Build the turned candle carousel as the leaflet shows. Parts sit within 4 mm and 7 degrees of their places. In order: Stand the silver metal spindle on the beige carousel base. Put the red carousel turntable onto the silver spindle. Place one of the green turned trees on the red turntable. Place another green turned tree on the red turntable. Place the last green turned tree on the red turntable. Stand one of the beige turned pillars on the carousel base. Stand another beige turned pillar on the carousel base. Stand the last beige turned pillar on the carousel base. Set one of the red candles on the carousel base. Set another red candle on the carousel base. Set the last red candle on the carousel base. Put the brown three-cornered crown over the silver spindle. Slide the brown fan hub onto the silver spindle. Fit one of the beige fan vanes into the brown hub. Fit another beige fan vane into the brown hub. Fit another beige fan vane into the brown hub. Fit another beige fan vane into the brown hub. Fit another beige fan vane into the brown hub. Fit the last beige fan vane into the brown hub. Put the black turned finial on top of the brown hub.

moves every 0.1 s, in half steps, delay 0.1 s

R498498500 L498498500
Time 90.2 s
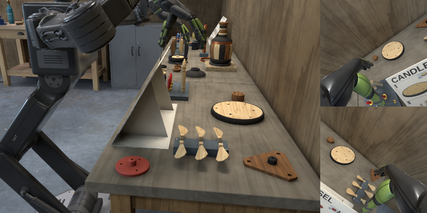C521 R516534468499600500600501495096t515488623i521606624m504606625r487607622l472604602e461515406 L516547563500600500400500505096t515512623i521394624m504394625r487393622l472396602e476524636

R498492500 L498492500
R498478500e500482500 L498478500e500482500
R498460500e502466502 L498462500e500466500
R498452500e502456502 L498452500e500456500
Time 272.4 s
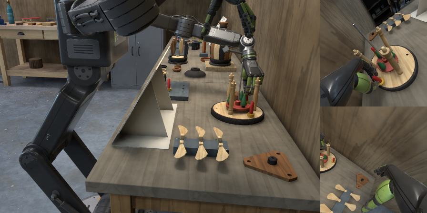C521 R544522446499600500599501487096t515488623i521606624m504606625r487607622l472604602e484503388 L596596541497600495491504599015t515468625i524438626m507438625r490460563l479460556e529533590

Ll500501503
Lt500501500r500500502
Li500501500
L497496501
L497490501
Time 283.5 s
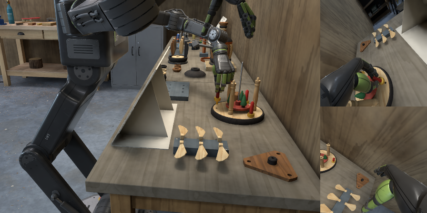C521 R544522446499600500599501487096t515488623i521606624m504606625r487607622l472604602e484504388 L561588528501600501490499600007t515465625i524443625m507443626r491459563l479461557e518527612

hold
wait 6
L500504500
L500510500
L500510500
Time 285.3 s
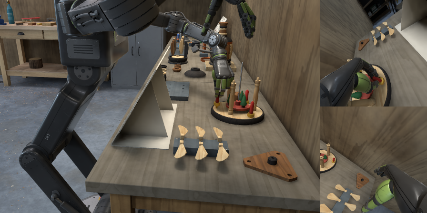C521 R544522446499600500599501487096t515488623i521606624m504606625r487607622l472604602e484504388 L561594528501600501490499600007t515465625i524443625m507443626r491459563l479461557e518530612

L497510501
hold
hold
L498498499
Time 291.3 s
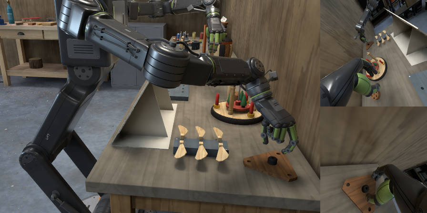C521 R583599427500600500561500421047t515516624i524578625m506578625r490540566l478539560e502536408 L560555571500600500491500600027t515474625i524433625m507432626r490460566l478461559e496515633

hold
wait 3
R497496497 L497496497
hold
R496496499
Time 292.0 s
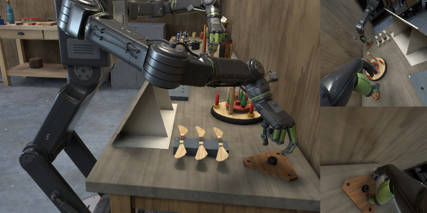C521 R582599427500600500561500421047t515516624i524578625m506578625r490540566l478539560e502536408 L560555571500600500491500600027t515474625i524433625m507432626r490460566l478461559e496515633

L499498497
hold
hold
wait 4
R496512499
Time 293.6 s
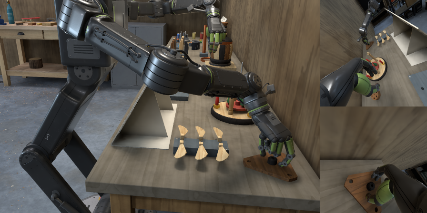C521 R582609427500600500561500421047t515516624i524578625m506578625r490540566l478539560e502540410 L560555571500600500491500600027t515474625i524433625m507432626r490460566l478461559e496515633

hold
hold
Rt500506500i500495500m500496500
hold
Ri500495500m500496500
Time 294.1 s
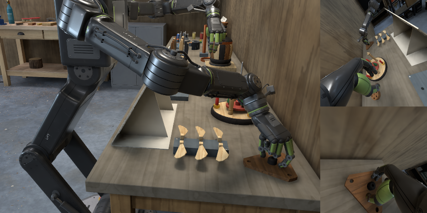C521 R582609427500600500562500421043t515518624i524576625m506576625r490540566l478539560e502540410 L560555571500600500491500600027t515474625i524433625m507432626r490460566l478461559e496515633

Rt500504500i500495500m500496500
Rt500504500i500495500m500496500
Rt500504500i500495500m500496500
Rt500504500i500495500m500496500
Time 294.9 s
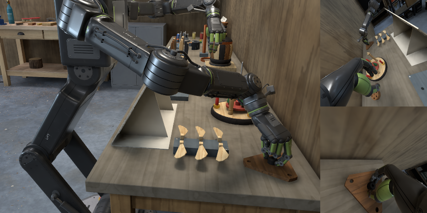C521 R582609427500600500561500421022t515528625i524563626m506565625r490540566l478539560e502540410 L560555571500600500491500600027t515474625i524433625m507432626r490460566l478461559e496515633

Rt500499500i500500499m500496501
Ri500500499m500498500
Rt500507498i499496499r500500499l500500499
Rt500511497i499495499m500499498r500500497l501500497
Rt500509498m500500499
R496496499t501507499m500499499r500500497
R497490497m500498499r500500497l500500498
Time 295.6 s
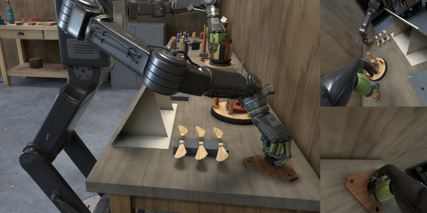C521 R582609427500600500561500421019t515529624i524562625m506564625r490540564l479539557e502540410 L560555571500600500491500600027t515474625i524433625m507432626r490460566l478461559e496515633

R499482497
R498474499
R498470499r500501498l500501498
R498468499
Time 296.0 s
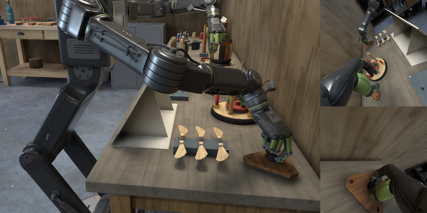C521 R582606427500600500561500421019t515529625i524562625m506564625r490540561l479539555e502539409 L560555571500600500491500600027t515474625i524433625m507432626r490460566l478461559e496515633

R498476499t501507498
R497488497500502500500t501508498i499495499r500501499
Rm500497499r500501499l500501499
Ri499494499r500501498
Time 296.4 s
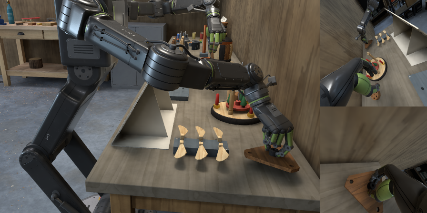C521 R582602427500600500561500421019t515529625i524563626m506564625r490541559l478540554e502537408 L560555571500600500491500600027t515474625i524433625m507432626r490460566l478461559e496515633

hold
R497488501500498500500
R499472502500496500500
R501452504501492498500
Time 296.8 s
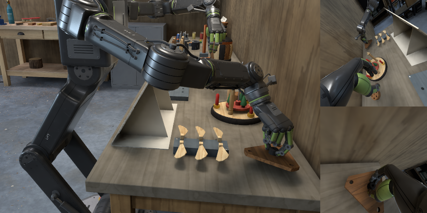C521 R582600427500600500562500421019t515529625i524562626m506564625r490542558l478541553e502537408 L560555571500600500491500600027t515474625i524433625m507432626r490460566l478461559e496515633

R500432513500486500500
R500420525500482500500
R503414539500480500500
R507416553500476500500
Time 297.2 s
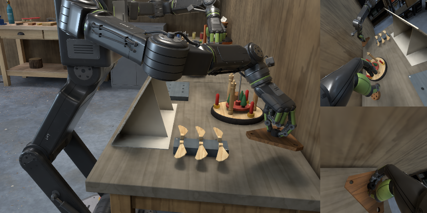C521 R583586431500600500570500428019t515529625i524562626m506564625r490542558l478541553e502531405 L560555571500600500491500600027t515474625i524433625m507432626r490460566l478461559e496515633

R509420565502472501500
R510430569502472501500
R511436576500472500500
R512442581501472498500
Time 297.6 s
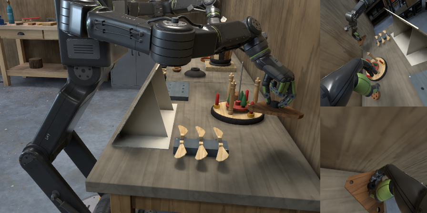C521 R585570446500600501583500444019t515529625i524562626m506564625r490542558l478541553e505523408 L560555571500600500491500600027t515474625i524433625m507432626r490460566l478461559e496515633

R511446584501470498500
R511452584500470500500
R512456587502470501500
R514460588502470501500e528490552
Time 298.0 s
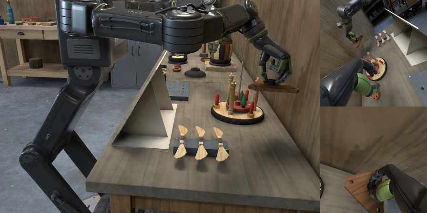C521 R588559465500600500593500464019t515529625i524562626m506564625r490542558l478541553e511518416 L560555571500600500491500600027t515474625i524433625m507432626r490460566l478461559e496515633

R512462591503470499500
R512468591501472498500
R512468591501474498500
R512470591501474498500
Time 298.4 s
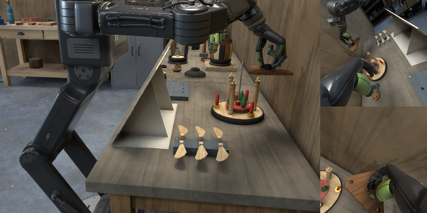C521 R591552485500600501599500485019t515529625i524562626m506564625r490542558l478541553e517515428 L560555571500600500491500600027t515474625i524433625m507432626r490460566l478461559e496514633

R512474591502476501500
R512478585502480501500
R508480573501484498500
R506486555501488498500
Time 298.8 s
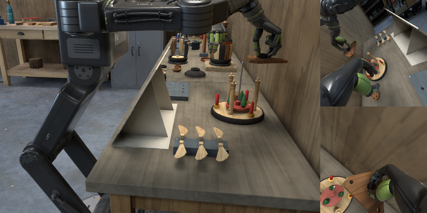C521 R595547505499600502600501502019t515529625i524562626m506564625r490542558l478541553e521511443 L560555571500600500491500600027t515474625i524433625m507432626r490460566l478461559e496514633

R502490541501492498500
R502492524501496498500
R499494508t502508498i499494498m500498500l501500499
hold
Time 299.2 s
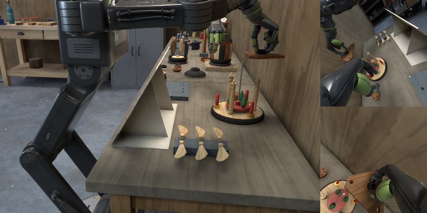C521 R596545513500600501600500507019t515529625i524562626m506564625r490542558l478541553e522509452 L560555571500600500491500600027t515474625i524433625m507432626r490460566l478461559e497514633

hold
hold
hold
hold
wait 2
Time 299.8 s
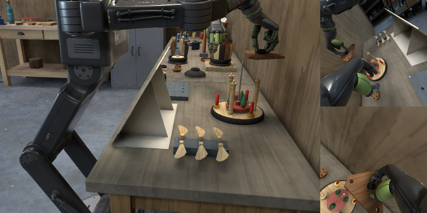C521 R596545513500600502600500507019t515529625i524562626m506564625r490542558l479541552e522509452 L560555571500600500491500600027t515474625i524433625m507432626r490460566l478461559e496514633

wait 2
R489502507
R479508518
R466510530501498498500e501496504
R459508538503498497500e501484504
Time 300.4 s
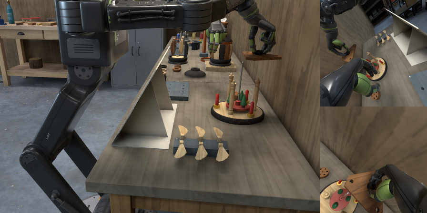C521 R593547516500600502600500507019t515529625i524562626m506564625r490542558l479541552e522510452 L560555571500600500491500600027t515474625i524433625m507432626r490460566l478461559e496514633

R459506538503498497500e498476506
R463508534e499484510 Le504500501
R469504527e499488515
R476506519
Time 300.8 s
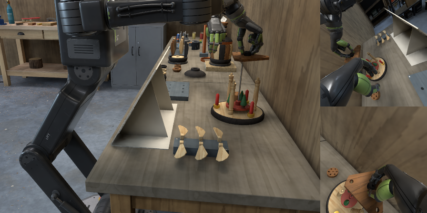C521 R585549524502600503600498509019t515529625i524562626m506564625r490542558l479541552e522506453 L560555571501600500491500600027t515474625i524433625m507432626r490460566l478461559e496514633

R486512510502498501500
R493512502
R497512497
R499508497
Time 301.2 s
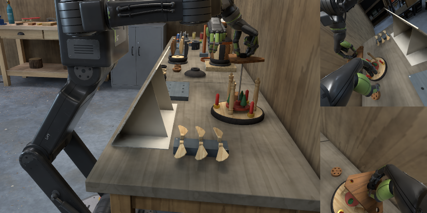C521 R583552526501600504600498509019t515529625i524562626m506564625r490542558l479541552e522506453 L560555571500600500491500600027t515474625i524433625m507432626r490460566l478461559e497514633

R498508499
R496508499
R496506499
R497506497
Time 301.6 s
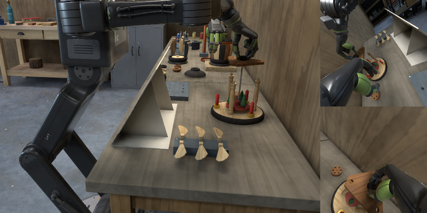C521 R583554526501600504600498509019t515529625i524562626m506564625r490542558l479541552e522507453 L560555571500600500491500600027t515474625i524433625m507432626r490460566l478461559e497514633

hold
hold
hold
R498510495
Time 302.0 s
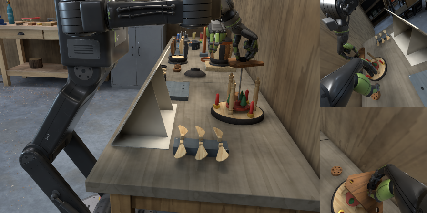C521 R583555526501600504600498509019t515529625i524562626m506564625r490542558l479541552e522508453 L560555571500600500491500600027t515474625i524433625m507432626r490460566l478461559e497514633

R496524492
R494536487
R493540485
R495538490
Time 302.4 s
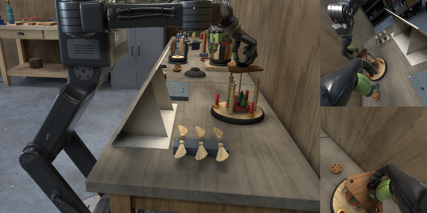C521 R583561525501600504600498509019t515529625i524562626m506564625r490542558l479541552e522511452 L560555571500600500491500600027t515474625i524433625m507432626r490460566l478461559e497514633

R495528496
R496518499
R498512499
R499508497t500507498
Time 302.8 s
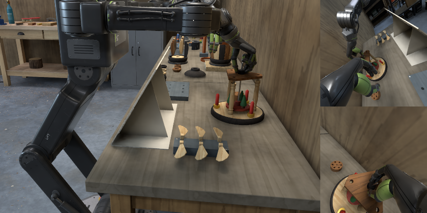C521 R582568524501600504600498509019t515529625i524562626m506564625r490542558l479541552e522514451 L560555571500600500491500600027t515474625i524433625m507432626r490460566l478461559e497514633

R497508497
R497510497
R496510499
hold
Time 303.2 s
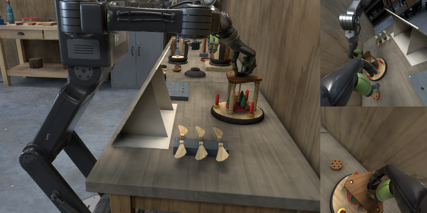C521 R582570524501600504600498509019t514529624i524562626m506564625r490542558l479541552e522515451 L560555571500600500491500600027t515474625i524433625m507432626r490460566l478461559e497514633

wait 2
Rt501504499i500497499m500499499
R499498497t500501500i500499500m500499500
Rt500498500i500502500m500502500
Rt500496500i500505500m500505500
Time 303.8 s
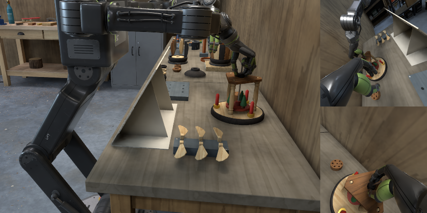C521 R582571524501600504600498509020t515528624i524562626m506564625r490542558l479541552e522516451 L560555571500600500491500600027t515474625i524433625m507432626r490460566l478461559e497514633

Rt500490500i500513500m500511500r500500502l500499502
Rt500489500i500514500m500511500r500498503
Rt501493500i500509500r500499506l500499505
Rl500499504
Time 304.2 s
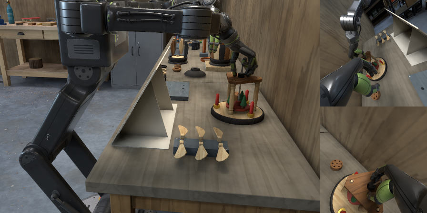C521 R582571524501600504600498509039t514520625i524574626m506574625r490541559l479540554e522516451 L560555571500600500491500600027t515474625i524433625m507432626r490460566l478461559e497514633

Rr500500504l500500503
Rl500500502
R496490499r500500502l500500502
R496478499
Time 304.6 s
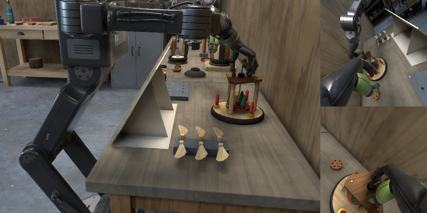C521 R582571524501600504600498509045t515517624i524577626m506577625r490540565l478540558e522516451 L560555571500600500491500600027t515474625i524433625m507432626r490460566l478461559e497514633

R497460497
R499444497
R499438497
R496444499
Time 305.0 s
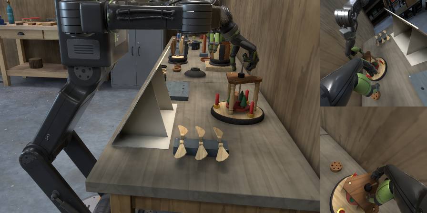C521 R582563524501600504600498509045t515517624i524577626m506577625r490540566l478540559e522512450 L560555571500600500491500600027t515474625i524433625m507432626r490460566l478461559e497514633

R496462499
R498480499
hold
hold
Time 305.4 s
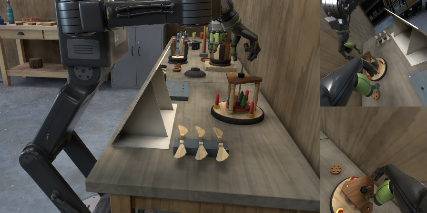C521 R582555524501600504600498509045t515517624i524577626m506577625r490540566l478540559e522508451 L560555571500600500491500600027t515474625i524433625m507432626r490460566l478461559e497514633

R496484494 L514502496500496500500t500505500i500494500m500495500
R493470491 L533510497500492500500t500517500i500482500m500483500
R488454479498500499500 L557522495500484500500t500526500i500474500m500477500
R483448464 L572534494500476500500m500479500e540508472
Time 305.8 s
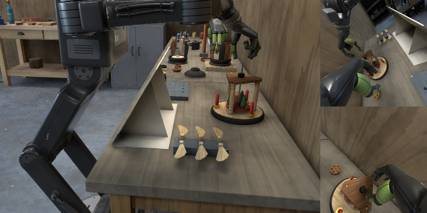C521 R582552523502600504600498509045t515517624i524577626m506577625r490540566l478540559e522506450 L563556571500600500488500599038t515480625i524426626m507426626r490460566l478461559e499515632

R477446445497500501500e491480452 L581548493500470500500e543510468
R469452432 L582558495501466498500e542518466
R463464423497500503500 L574570494501464498500e537526466
R465468426 L565576495501462498500e530524470
